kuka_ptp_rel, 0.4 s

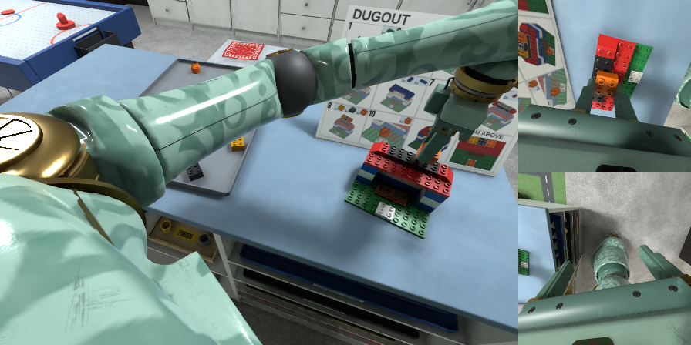R joints 156 75 -97 129 -113 149 -141, 339 -323 296, 0 0 -100, -63 -78 0, 110. L joints 96 11 -62 65 122 -139 27, 635 94 122, -1 0 -100, -96 -28 1, 30. Torso joints 179. Base. Head 50 51. Camera 191 58 445, 41 48 -78, 76 -65 0

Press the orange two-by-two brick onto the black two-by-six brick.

L: PTP_REL {A1 -0.09, A2 -3.38, A3 1.01, A4 -5.17, A5 -3.85, A6 1.62, A7 -3.37}
L: GRIP(20.8)
